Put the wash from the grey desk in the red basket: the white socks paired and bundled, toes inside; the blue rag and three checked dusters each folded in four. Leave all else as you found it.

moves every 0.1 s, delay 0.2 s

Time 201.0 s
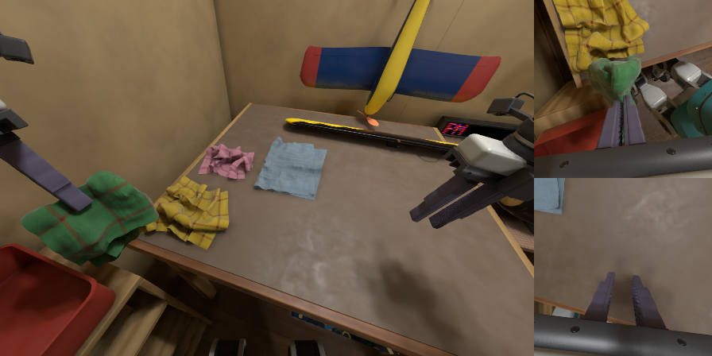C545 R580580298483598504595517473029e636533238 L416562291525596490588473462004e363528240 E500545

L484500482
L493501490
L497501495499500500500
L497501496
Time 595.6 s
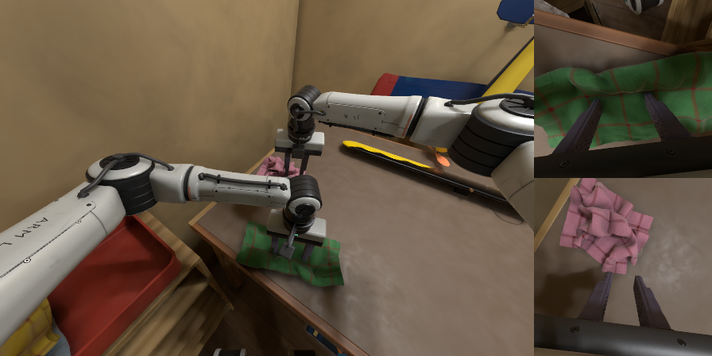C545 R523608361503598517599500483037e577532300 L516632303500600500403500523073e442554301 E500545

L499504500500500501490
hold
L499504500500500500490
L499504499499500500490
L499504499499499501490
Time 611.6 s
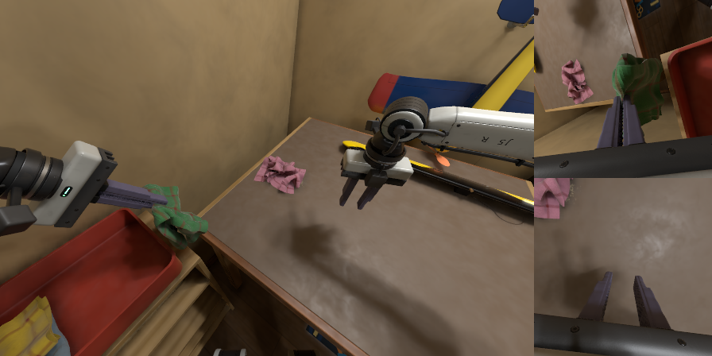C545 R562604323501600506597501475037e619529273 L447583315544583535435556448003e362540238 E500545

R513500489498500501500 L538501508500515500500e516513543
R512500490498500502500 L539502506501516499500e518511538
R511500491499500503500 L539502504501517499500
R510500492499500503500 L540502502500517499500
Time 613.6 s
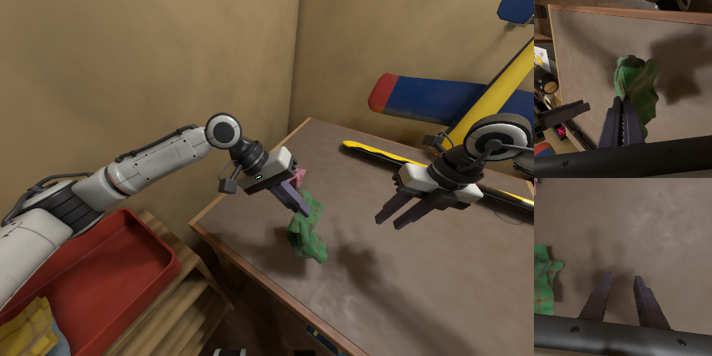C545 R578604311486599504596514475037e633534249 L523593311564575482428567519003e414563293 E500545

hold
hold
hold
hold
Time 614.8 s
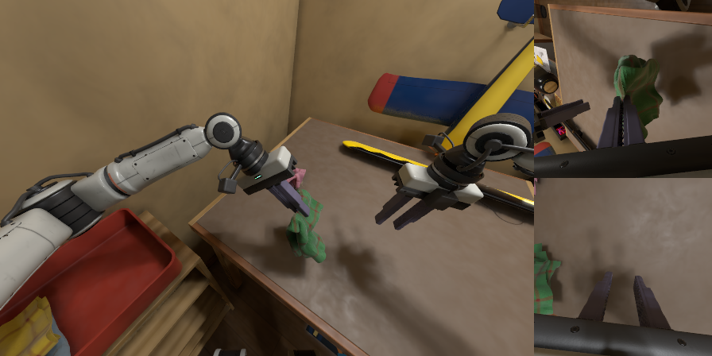C545 R578604311487599504596514475037e633534249 L523593311564575483428567519003e414563293 E500545

hold
hold
hold
R488502502 L490511503
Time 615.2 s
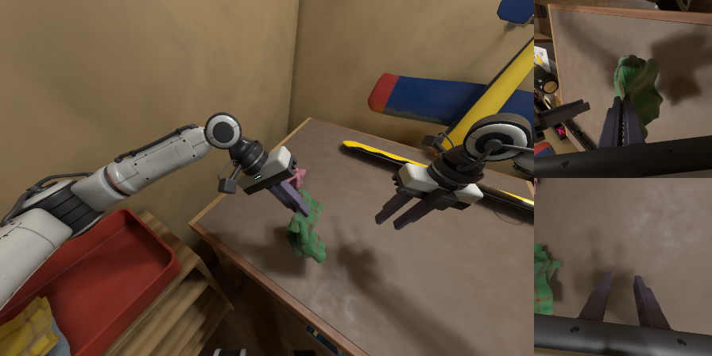C545 R578604311487599504596514475037e633534249 L523593311564575483428567519003e414563293 E500545

R476504505500500499500 L480521506
R468505507 L474526507500500499500
R466505507500500498500 L472527507
R465506507499500498500 L472526507
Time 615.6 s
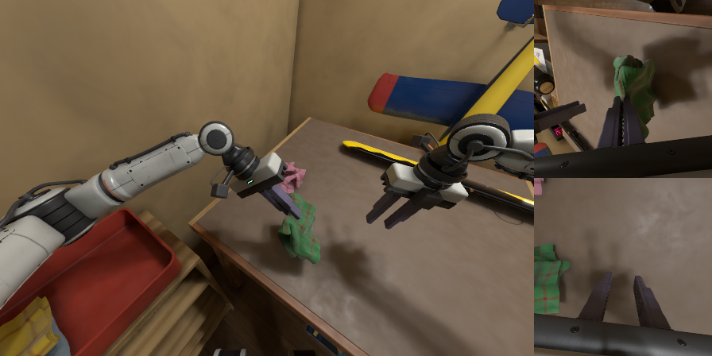C545 R570606313487599503596513475037e630533257 L516601313565574482428567519003e408567289 E500545

R464506507499500498500e477493535 L472524508
R464507507500500498500e477494532 L472523508500500501500
R464506507500500498500 L472522507
R464507507500500498500 L473520506
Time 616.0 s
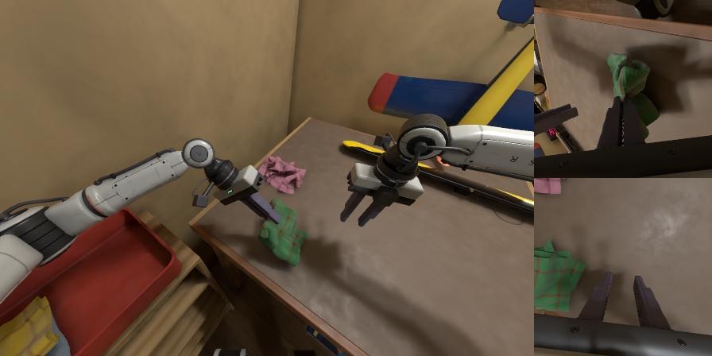C545 R554609316491600502596509475037e620531272 L503612317565574483428567519003e400570283 E500545

R464508507500500498500 L474519506500500501500
R463508507499500497500 L475518507501500502500
R461507508499500497500 L476516507501500502500
R463507507500500497500 L478513506501500502500e492497496
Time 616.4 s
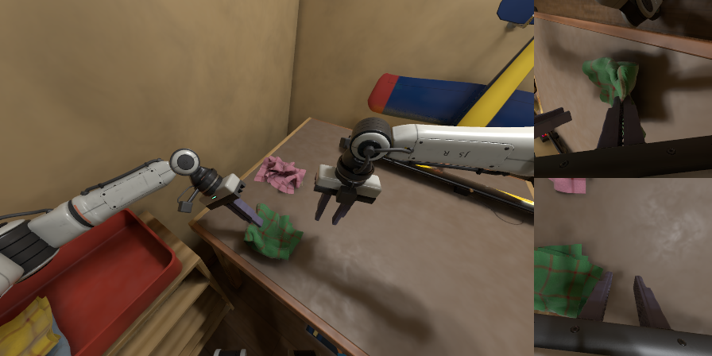C545 R535613320497600501597504474037e606532286 L490621320563576483427565519003e395572278 E500545

R469506506500500497500 L482511505
R483503503 L490506503
R495501501
R500500500
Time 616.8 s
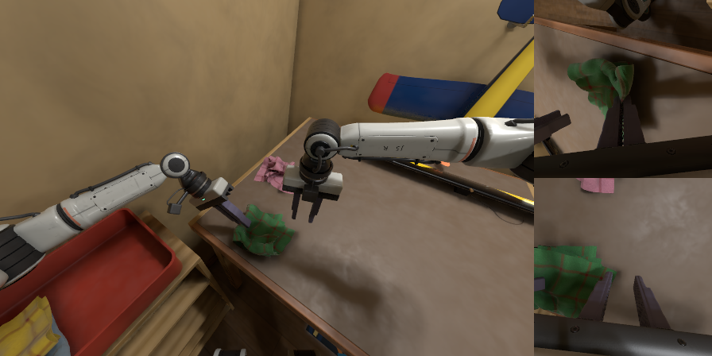C545 R525614322500600500597500474037e593533294 L484625322562577484426564520003e393571276 E500545

hold
hold
R500500500500497500500
R499501500500493500500
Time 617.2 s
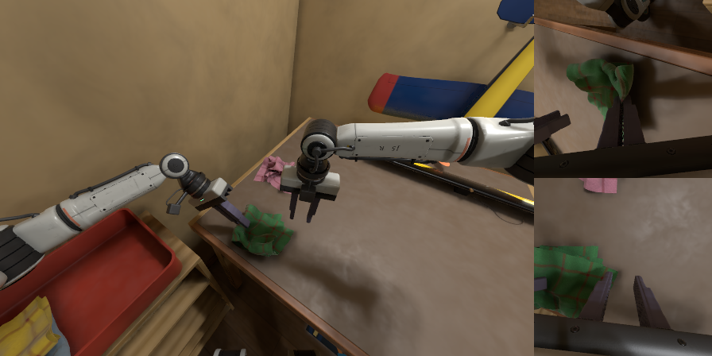C545 R524614322500600500597500475037e593533294 L484625322562577484426564520003e392571276 E500545

R499502499500491500500
R499502499500490500500e497496501
R499502499500489500500
R498501499500488500500
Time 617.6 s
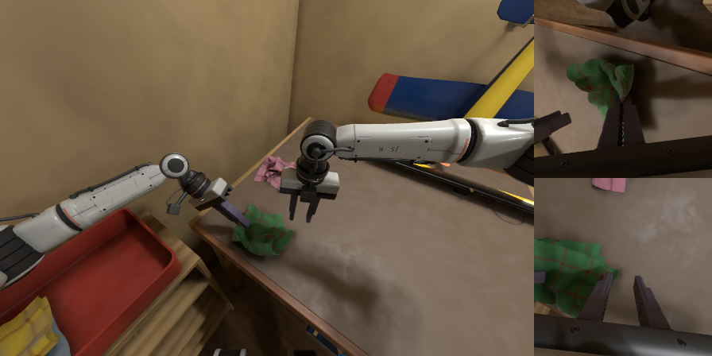C545 R524615321500600500599500487037e592532294 L484625322562577484426564520003e392571276 E500545

R498501498500487500500
R498502498500486500500
R498502498500485500500
R497502499500485500500
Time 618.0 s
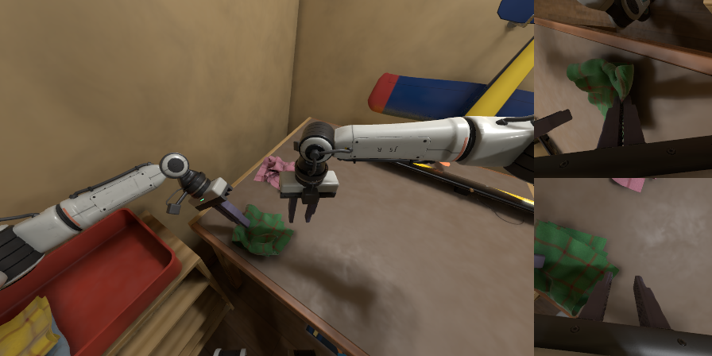C545 R523616321500600500599500510037e592532294 L484625322562577484426564520003e392571277 E500545

R497503499500484500500
R498503498500483500500
R498504498500483500500
R497504498500483500500
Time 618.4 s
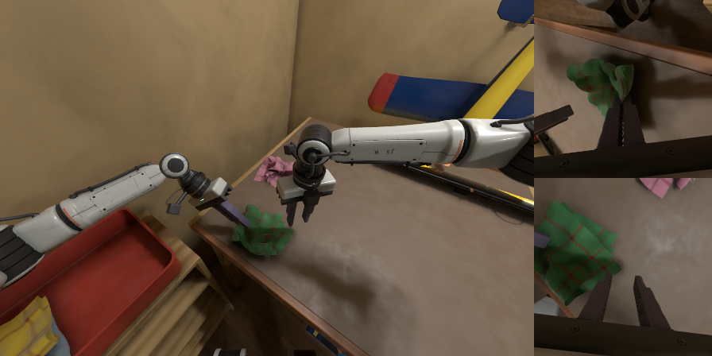C545 R522617320500600500594500535037e591533295 L484625322562577484426564520003e392571277 E500545

R496504497500483500500
R496505497500482500500
R497505497500482500500
R497505498500483500500
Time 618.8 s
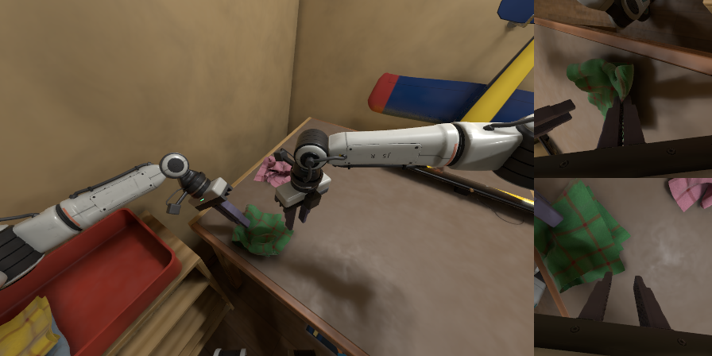C545 R520619319500600500583500556037e590535295 L484625322562577484426564520003e392571277 E500545

R496506497500483500500
R495508497500483500497
R494512496500483500500
R494515495500485500500
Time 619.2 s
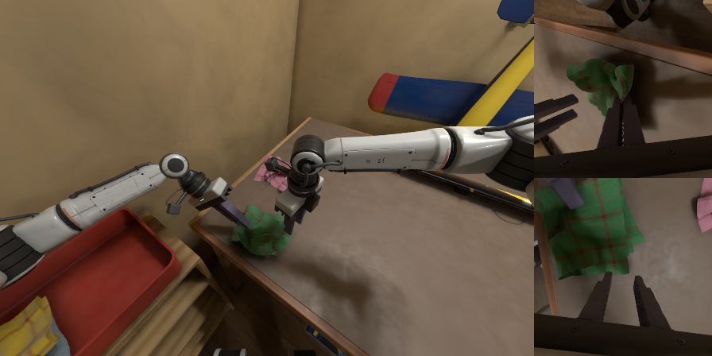C545 R519622318500600500565500576037e588536296 L484625322562577484426564520003e392571277 E500545

R496510497500491500500
R499503499500497500500
hold
hold
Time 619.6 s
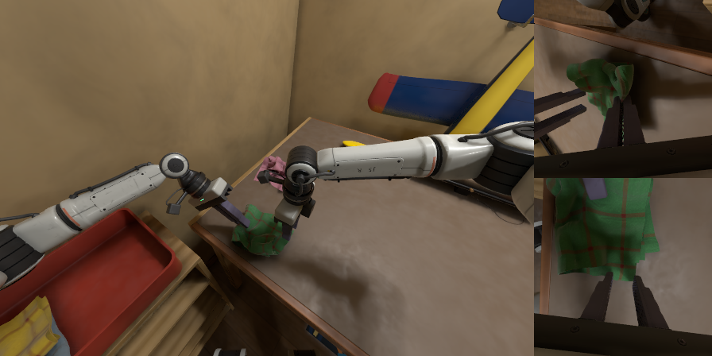C545 R517626316500600500553500585034e587538297 L484625322562577484426564520003e392571277 E500545

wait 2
R499507499500498500500
R499515499500497500500
R499518499500497500500
R499516499500497500500
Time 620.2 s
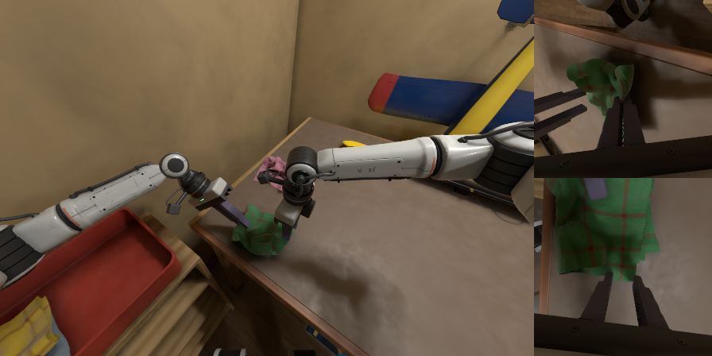C545 R517628316500600500551500586034e586540297 L484625322562577484426564520003e392571277 E500545

R499509498
R500504499
hold
R500504499500500500500
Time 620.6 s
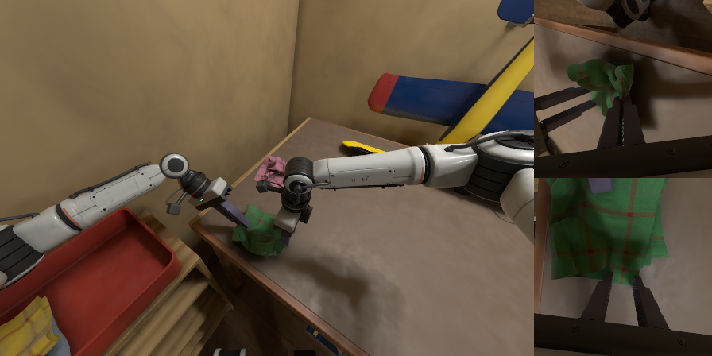C545 R516632316500600500548500588034e585542297 L484625322562577484426564520003e392571277 E500545

R500504499500500500490
R501504499500500500490
R501504499500500500490 L500500500
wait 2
R501504500500500499490
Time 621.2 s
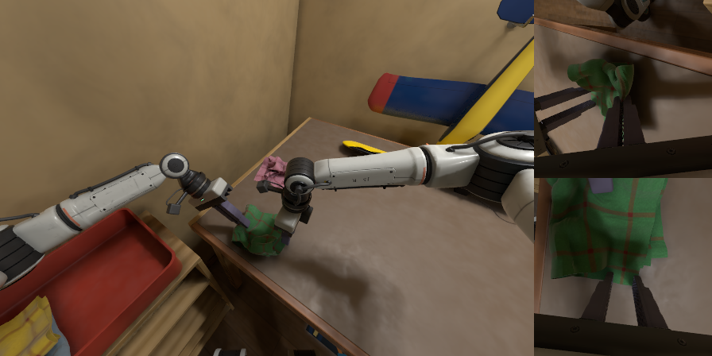C545 R516632316499600500548500588024e586542297 L484625322562577484426564520003e392571277 E500545

R501504500500500499490
R501504500500500499490
hold
R501504500500501500490
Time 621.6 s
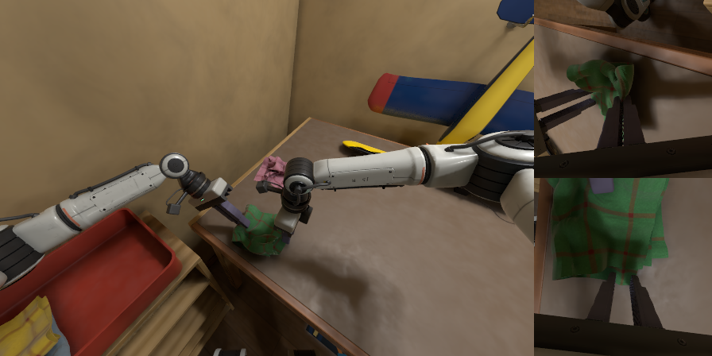C545 R516632316500600500548500588015e585542297 L484625322562577484426564520003e392571277 E500545

R501504500500501500493
R502504500500500500494
hold
hold
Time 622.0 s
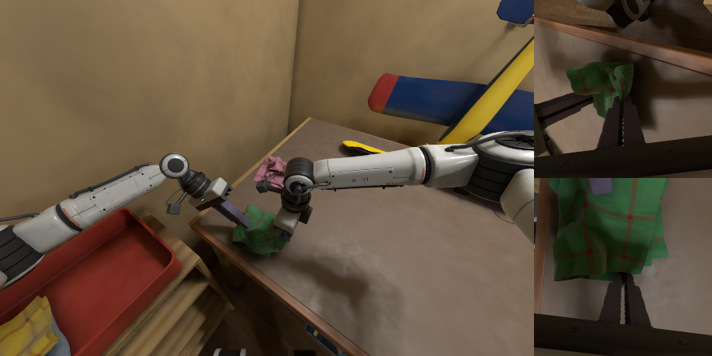C545 R516632316499600501548500588003e586542297 L484625322562577484426564520003e392571277 E500545

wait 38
R502494501501499502500 L500492500501500504500
R502483503502498506500 L500484500502500507500
R501473505502498510495e525487490 L501477500502500510500
R501468504503497512500 L501474500502501511500
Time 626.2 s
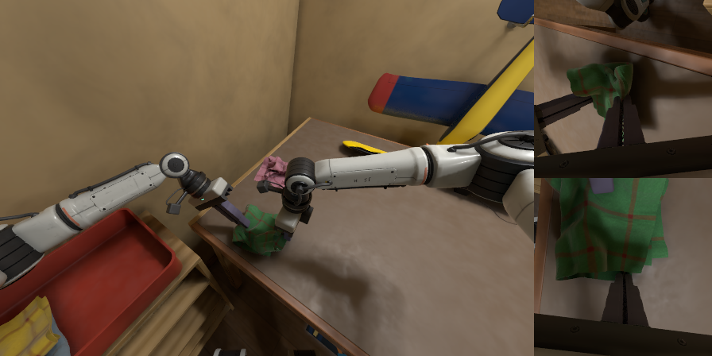C545 R516630316496600502547500588003e590541295 L484622322559579485424561520003e393569278 E500545

R502469504503497511500 L501474500503501513500
R502471504503498511500 L502476499503500514500
R501473504503498511500 L501476499504500515500
R502473504504497511500 L501476500504501517500
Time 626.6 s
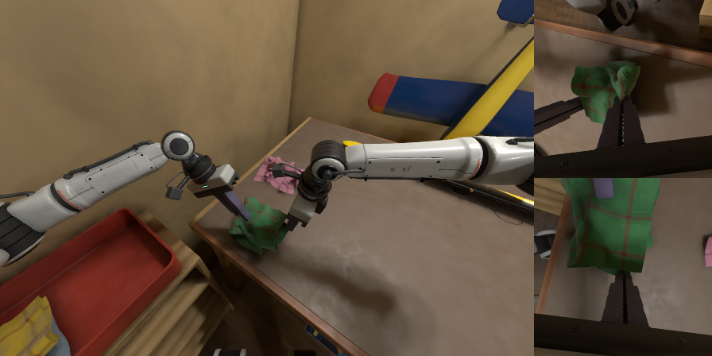C545 R517615318477597506543504590002e602537289 L485610322542590489413543523003e397561285 E500545

R502475503504498511500 L501478500504501518500
R502477503503498511500 L501479500505500518500
R502481502502498509500 L501482499504500515500
R501485502502499507500 L500486500503500512500
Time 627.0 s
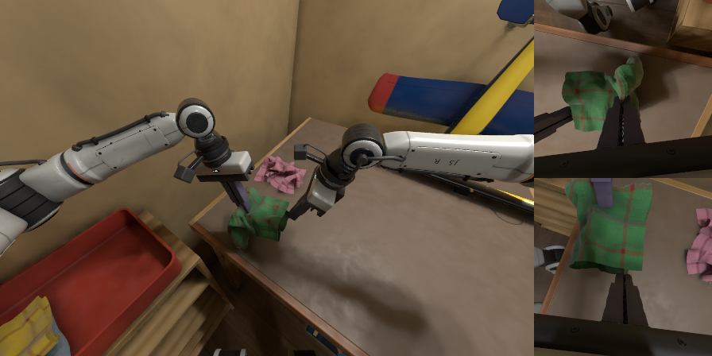C545 R518605320463592511539505592002e612536281 L485601322520598494406521525003e407550294 E500545

R500492501 L500492500502500507500
R501497500500500501500
L499501500
hold
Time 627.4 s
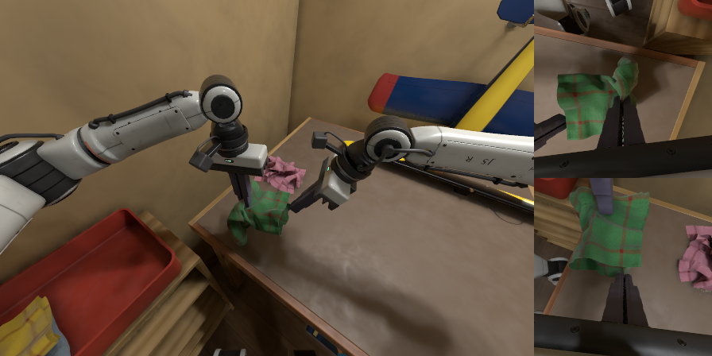C545 R518600320454588512537507593002e615536278 L486596321506600498404506526003e413546297 E500545

hold
hold
hold
hold
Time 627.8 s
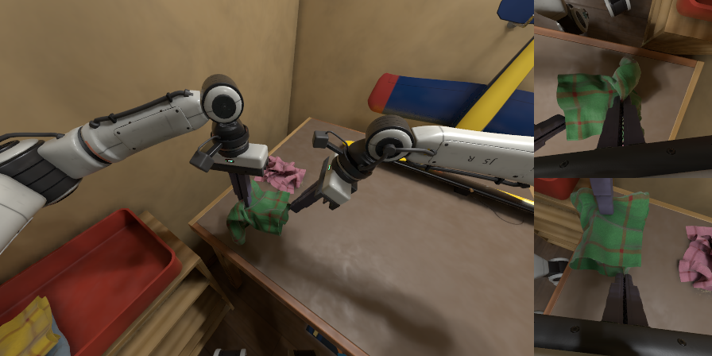C545 R518600320454588512537507593002e615536278 L486596321506600498404506526003e413546297 E500545

hold
hold
hold
hold
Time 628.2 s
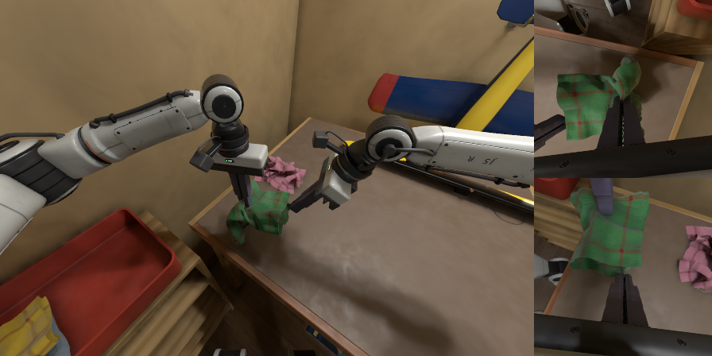C545 R518600320454588512537507593002e615536278 L486596321506600498404506526003e413546297 E500545

R502502500 L501502499
R511509498500499500500 L509509497500500503500
R521516496 L519517495501500505500
R528519495501499500500 L526520494501500505500e527504507
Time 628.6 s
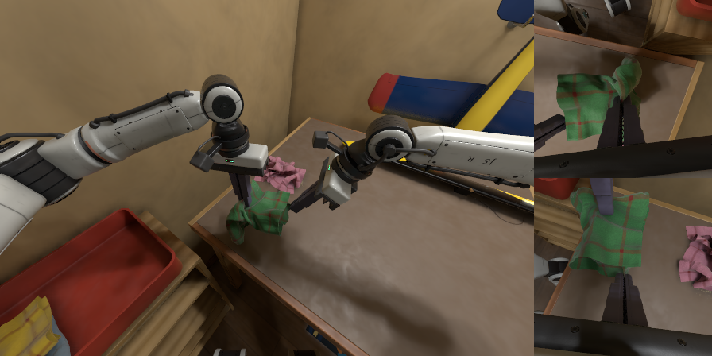C545 R519600320454588512537506593002e617537276 L486596321506600498404506526003e415546298 E500545

R530518493501499499500 L528520492501500503500e527504506
R531515492500500498500e516500478 L529518492
R531512493499500497500 L529516492
R530512493499500497500 L529515492
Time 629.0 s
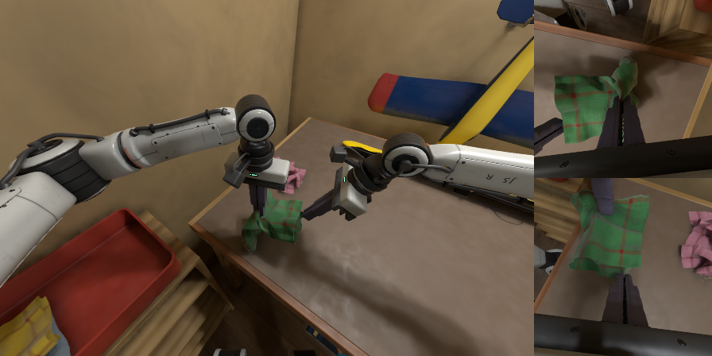C545 R532609317455588512536505593002e624539267 L499605318500600500403500526003e427548301 E500545

R530515492 L528516492
R529515493499500498500 L528518493
R528516493499500498500 L527519493
R527517493499500497500 L526521493
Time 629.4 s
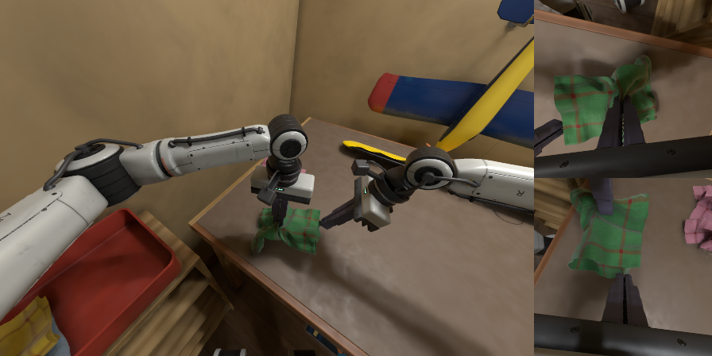C545 R545615314457590511536505593002e629540258 L512612314500600500403500526003e439551301 E500545

R527518493 L526522493
R525520494500500498500 L524523493
R523521494500500497500 L522525494
R521522495499500497500 L520527494
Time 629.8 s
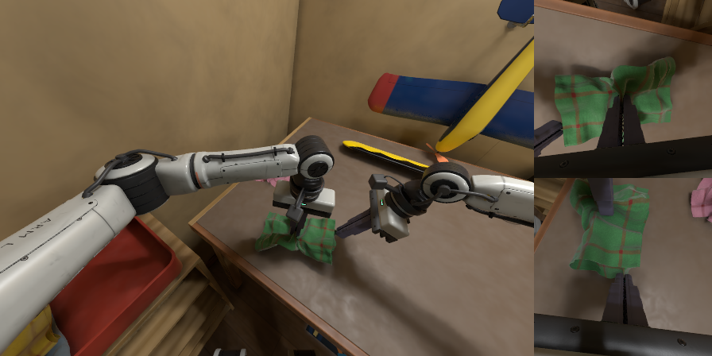C545 R556623311460591511536505593002e632542250 L524621311500600500403500526003e450556299 E500545

R518521496499500497500 L517527495
R511513498 L509517497
L502507499
hold
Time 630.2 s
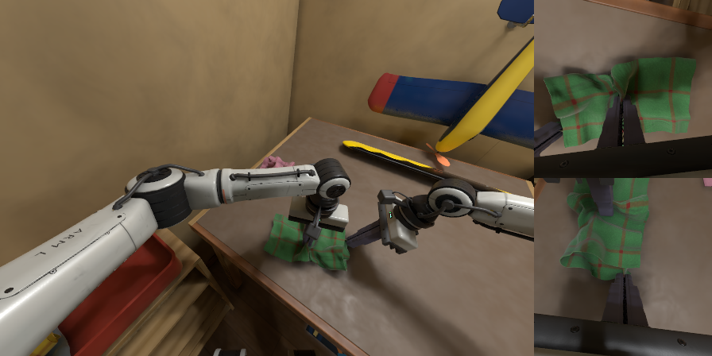C545 R563631309463592510536505593002e633543248 L531630310500600500403500526003e457560297 E500545

hold
hold
R501500501500500499500 L499504499
R502500500499500498500 L500506499499500500510
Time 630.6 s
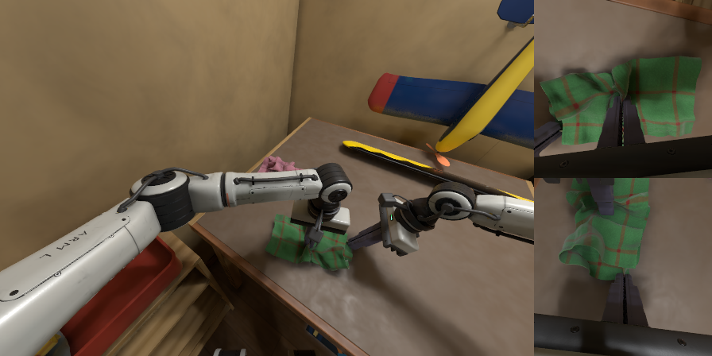C545 R564631309463593510536505593002e633543248 L531631310500600500403500526003e457560297 E500545

R504500499499500498500 L502506498499500500509
R506500498500500498500 L505503498500500500521
R507500497500500498500 L506501497
R507501497499500498500 L506501497500500500523
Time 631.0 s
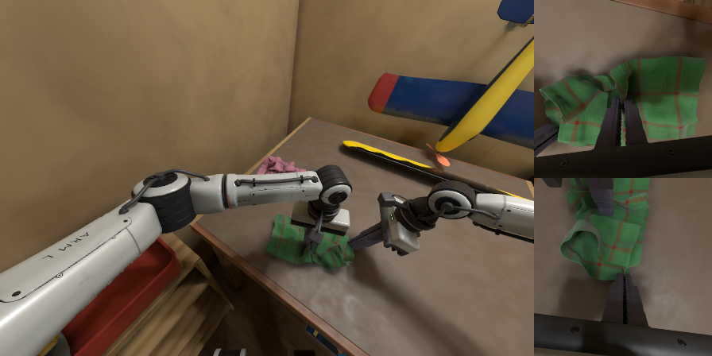C545 R566631308466594509536504593002e633543248 L532632309500600500403500526012e458561296 E500545

R508501498499500498500 L507501498
R508501498500500498500 L507501498500500500519
R508501497500500498500 L506501497
R508501496499500498500 L506501497500500500512
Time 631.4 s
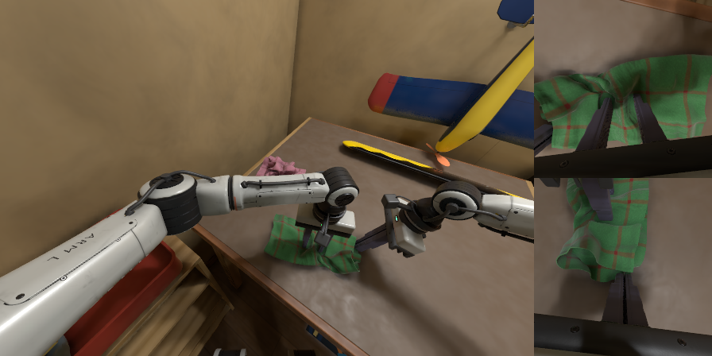C545 R569631307469595509536503593002e634542246 L535632308500600500403500526047e461561295 E500545

R508501497499500498500 L507501498
R508501497 L507501498500500500513
R508501497499500498500 L506501498
R507501497499500498510 L506501497
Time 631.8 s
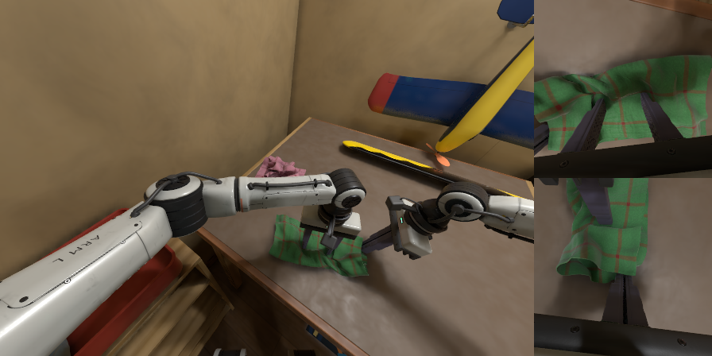C545 R573631305472596508537503593002e634542244 L537632307500600500403500526072e464561295 E500545

R504501498500500498507 L504501498
R502501499500500498515
R501501500499500498500
R500501501499500497513
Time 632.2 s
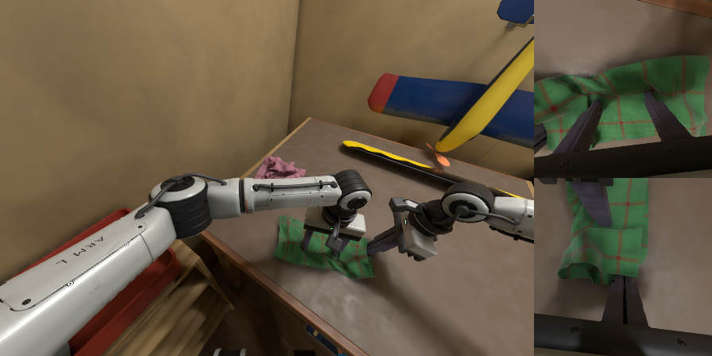C545 R575632305474596507537503593012e635542243 L539632306500600500403500526072e465561294 E500545

R500501501499500497500
R500501500499500498512
R500501500500500498500
R500501500500500498500
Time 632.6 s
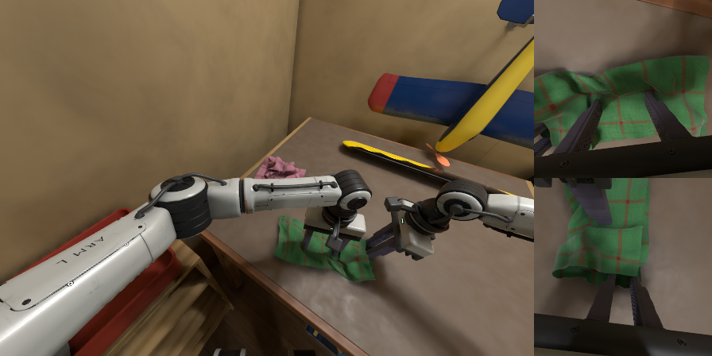C545 R575632305478597506537503593034e634542245 L539632306500600500403500526072e465561294 E500545

hold
hold
R504488500 L500487499
R507474501500500500503 L499474497
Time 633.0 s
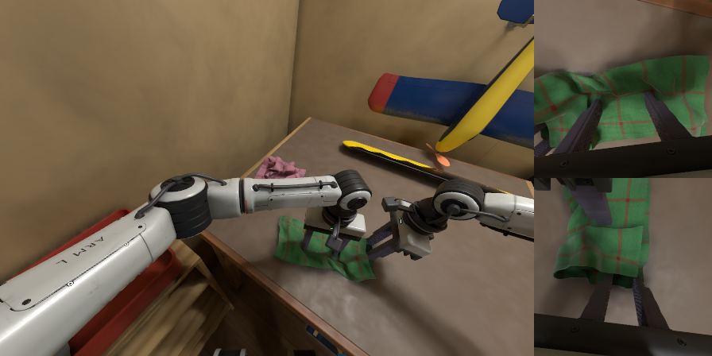C545 R575632305480598506537502593034e634542246 L539632306500600500403500526072e465561294 E500545

R510467501499501499500 L498471496e497483506
R511467500498502497500 L498476496e497485505
R512470500498503496500 L499481497
R512474499498503495500 L499485496
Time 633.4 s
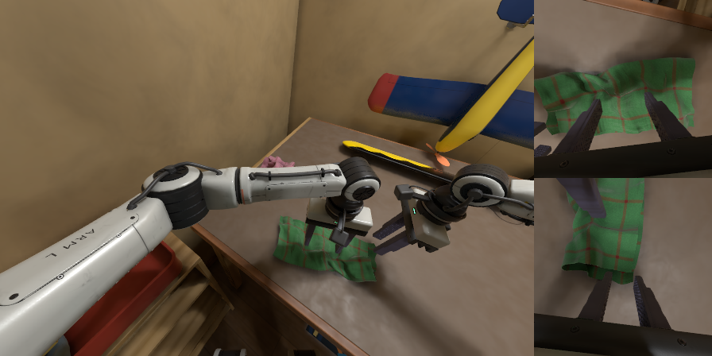C545 R579617305483598505539502592037e635539242 L538620304500600500403500526072e464555296 E500545

R508485499e501494501 L499492497
R502496500499501499500
hold
hold
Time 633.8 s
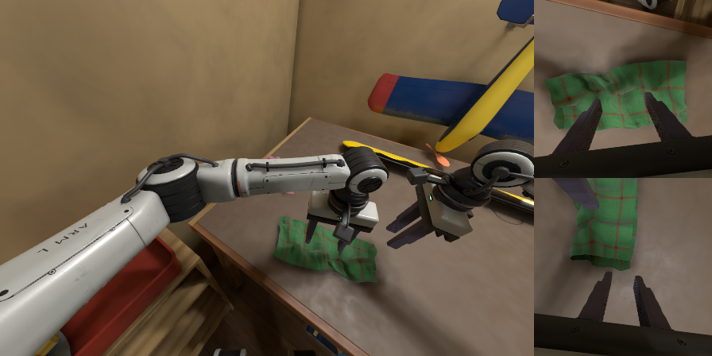C545 R582612305486599504542503591037e635538242 L538617304500600500403500526072e463553297 E500545

B500500499
B500500490
B500500474
R501500500 L501499500 B500500457
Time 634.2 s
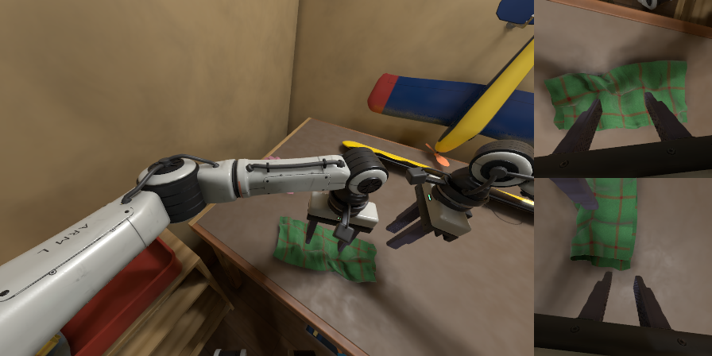C545 R582612305486599503542503591037e635538242 L538617303500600500403500526072e464553296 E500545

R502500499 B500500444
L501500499 B500500439
B500500440
L500500500 B500500447
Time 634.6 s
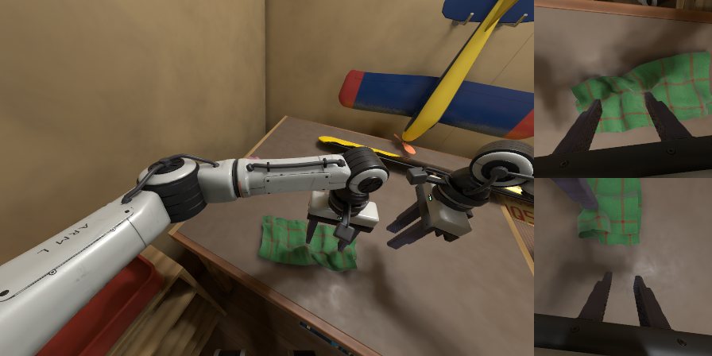C545 R582612304486599503542503591037e634538245 L538617303500600500403500526072e462553296 E500545

B500500460
B500500477
R499500501 L499500501
hold
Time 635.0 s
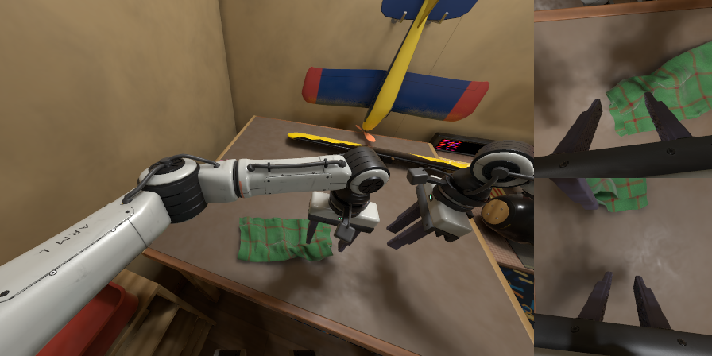C545 R582612305486599504542503591037e635538242 L538617303499600500403499526072e464553296 E500545

R499500501
hold
hold
hold
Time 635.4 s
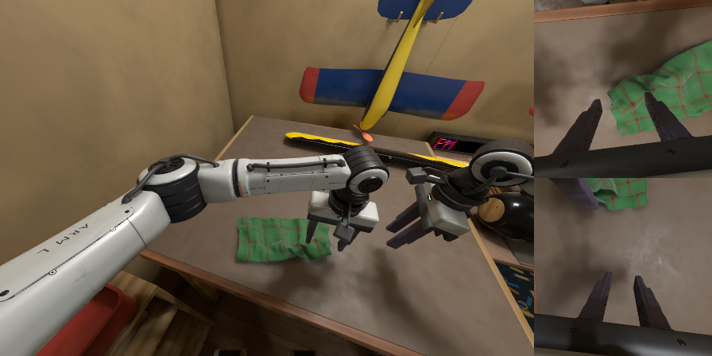C545 R582612305486599503542503591037e635538242 L538617304500600500403500526072e464553297 E500545

L501502509500495500489
L502504517500491500478
L503504520500489500500
L503504519500490500500
L502503511500494500500
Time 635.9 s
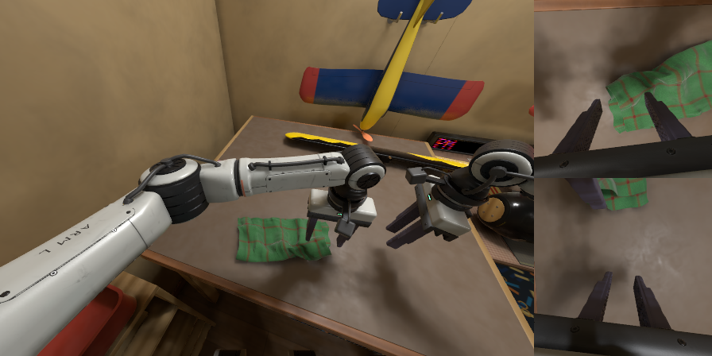C545 R582612305486599503542503591037e635538242 L539619309499600500401499514058e465553296 E500545

L500501504
hold
L499500500501500500500
L500500500
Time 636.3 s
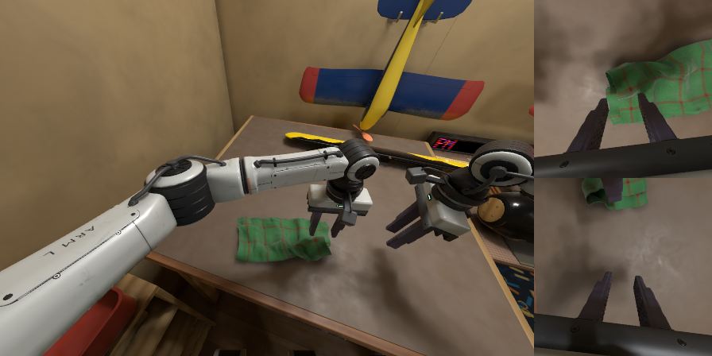C545 R582612305486599503542503591037e635538242 L539619313499600499400499509050e467553295 E500545

hold
hold
hold
L500508500501500500500
L500517501502500500500
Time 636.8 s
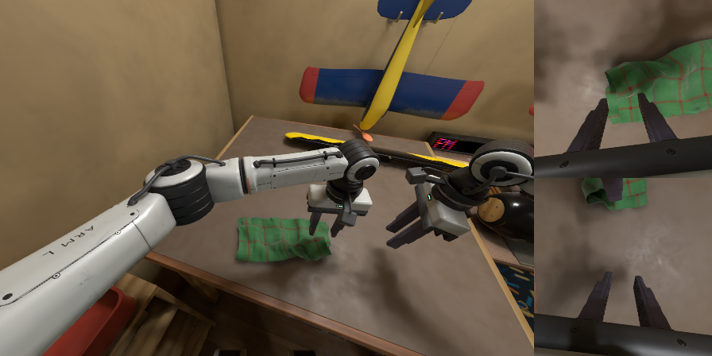C545 R582612305486599503542503591037e635538242 L539619313499600500400499509050e466553295 E500545

L500523501503500500500
L500525501504500500500
L500523501503500500500
L500519501503500500500
